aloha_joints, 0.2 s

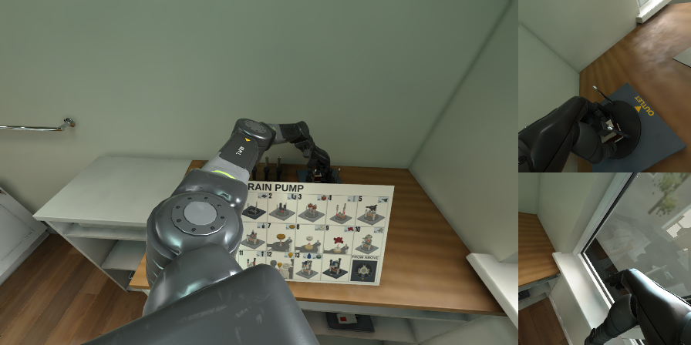R joints 107 49 -65 108 -100 103 -125, 442 -211 1308, 0 0 -100, 100 0 0, 96, tips 15 -12 123, 21 106 124, 4 106 125, -13 107 122, -28 104 102. L joints 72 58 -97 35 140 -48 -68, 532 574 905, 1 -1 -100, -92 39 -1, 23, tips 15 -21 124, 15 -74 126, 7 -44 67, -10 -41 60, -22 -40 55. Torso joints 383. Base. Head 65 41. Camera 28 78 1484, 32 69 -65, 91 -42 0
[1.250, 1.019, -1.689, 0.618, 2.450, -0.843, -1.181, 0.24, 0.015, -0.021, 0.124, 0.015, -0.074, 0.126, 0.007, -0.044, 0.067, -0.010, -0.041, 0.060, -0.022, -0.040, 0.055, 1.868, 0.852, -1.133, 1.881, -1.741, 1.799, -2.182, 1.00, 0.015, -0.012, 0.123, 0.021, 0.106, 0.124, 0.004, 0.106, 0.125, -0.013, 0.107, 0.122, -0.028, 0.104, 0.102, 0.383, 0.000, 0.000, 0.000, 1.136, 0.712]

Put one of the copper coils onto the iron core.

[1.276, 1.037, -1.699, 0.651, 2.428, -0.844, -1.152, 0.23, 0.015, -0.021, 0.124, 0.015, -0.074, 0.126, 0.007, -0.042, 0.074, -0.010, -0.039, 0.063, -0.022, -0.040, 0.057, 1.868, 0.851, -1.133, 1.879, -1.741, 1.799, -2.183, 1.00, 0.015, -0.012, 0.123, 0.021, 0.106, 0.124, 0.004, 0.106, 0.125, -0.013, 0.107, 0.122, -0.028, 0.104, 0.102, 0.383, 0.000, 0.000, 0.000, 1.136, 0.712]
